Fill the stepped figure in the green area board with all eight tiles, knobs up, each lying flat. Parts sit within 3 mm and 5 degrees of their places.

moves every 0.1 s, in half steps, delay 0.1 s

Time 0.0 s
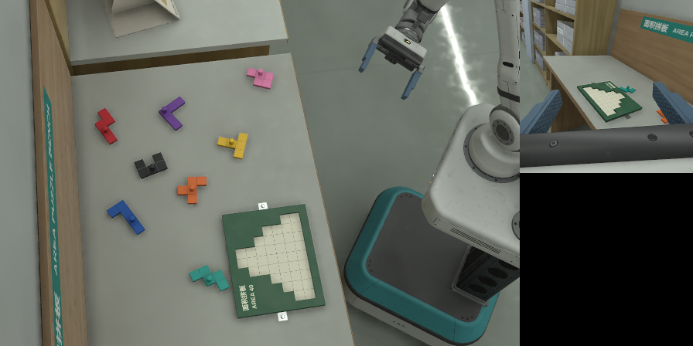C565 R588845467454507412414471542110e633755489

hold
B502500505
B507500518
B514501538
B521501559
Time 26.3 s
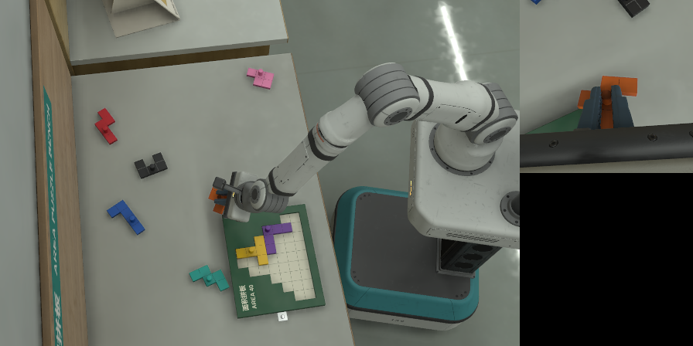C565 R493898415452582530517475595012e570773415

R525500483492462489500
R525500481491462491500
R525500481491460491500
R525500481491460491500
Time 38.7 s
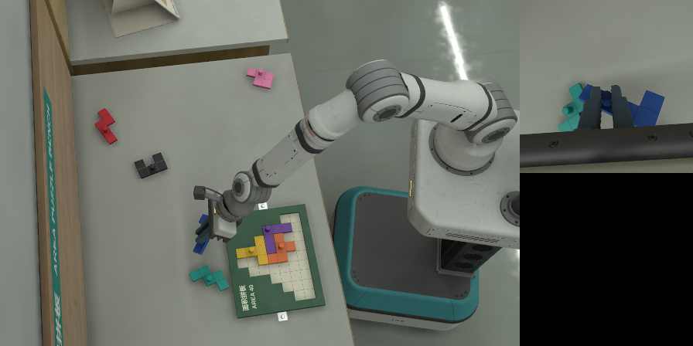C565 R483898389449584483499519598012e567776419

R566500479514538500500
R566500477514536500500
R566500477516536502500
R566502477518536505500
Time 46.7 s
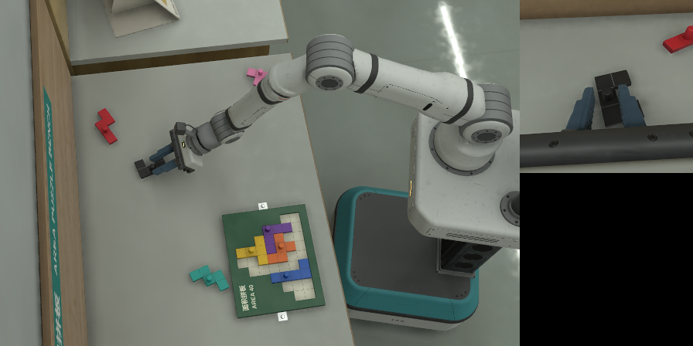C565 R450910441420556480475500597027e549801449

hold
hold
R500498500500500500487
hold
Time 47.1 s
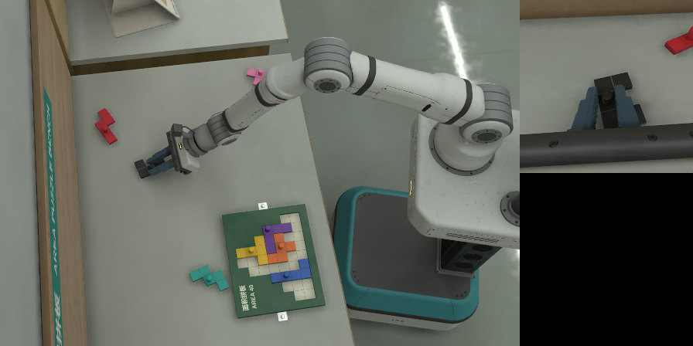C565 R448911441420556480475500597021e549802449

hold
R502500500
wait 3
R502484498
R509468495500496500500
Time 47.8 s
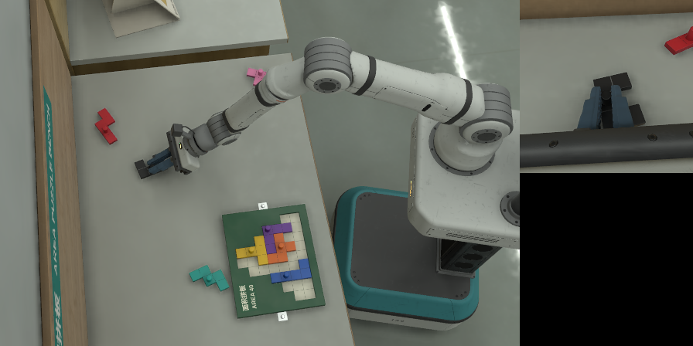C565 R448911441420556480475500597012e549802449

R532450487500486500500
R558446476500476500500
R580454465500468500500
R593468457500462500500
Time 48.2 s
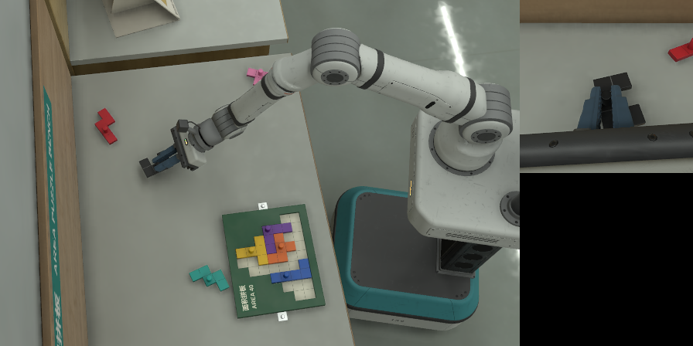C565 R454903439422556473468500595012e552793450

R597480456500460500500
R599486456500460500500
R599490456500460500500
R599494456498460500500
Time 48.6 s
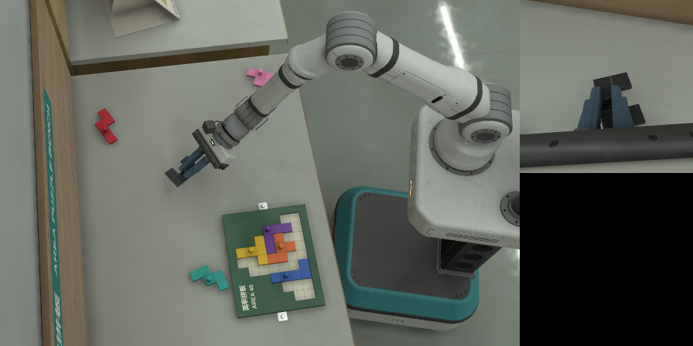C565 R473898431431556455445499583012e558783452

R599498456498460498500
R599500456500458498500
R599500456500458500500
R599500456500460500500
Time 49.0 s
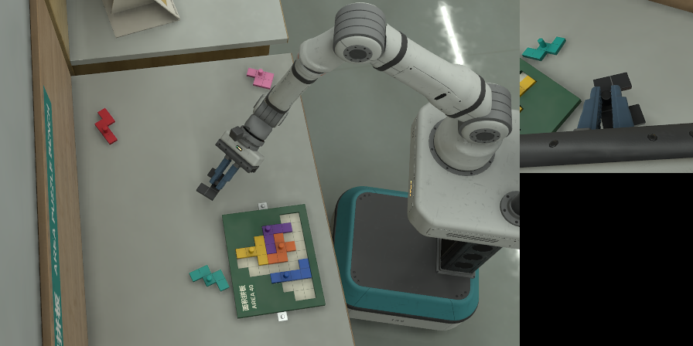C565 R493897422446557438424499565012e561779453

R599498456500460500500
R601498456500460500500
R601500458500458500500
R599500458498460500500
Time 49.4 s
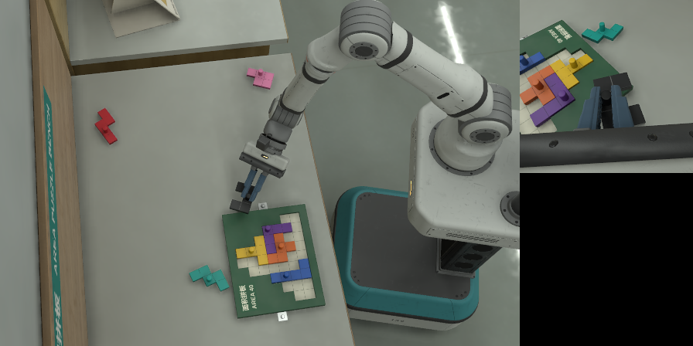C565 R513897413464557426409499542012e564776453

R597502458498460500500
R593504459500462500500
R580510465500466500500
R565514473500474500500
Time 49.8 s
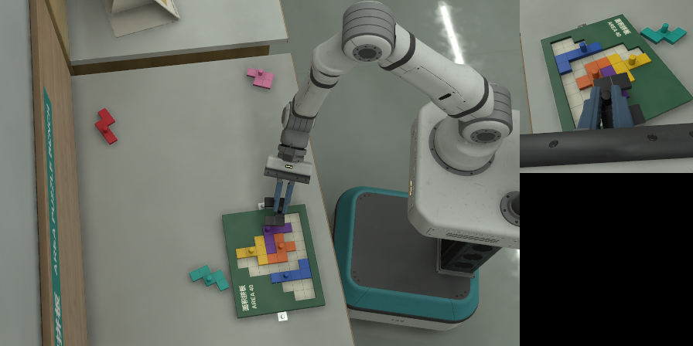C565 R532898405486557419401498516012e564775450

R543520482500482500500
R524520491500490500500
R508514497
hold
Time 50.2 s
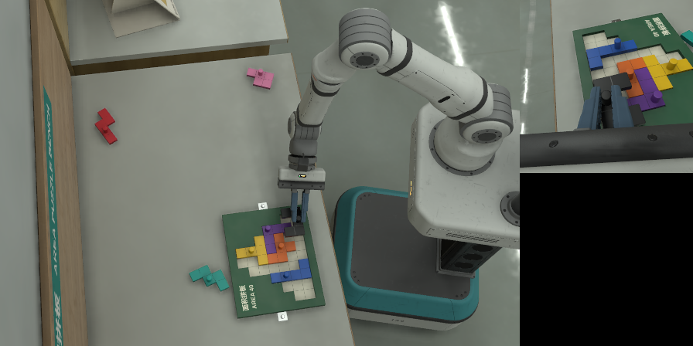C565 R542901401497557418400498503012e562777448

hold
hold
R500502500
R500506500
R500510500500500498500
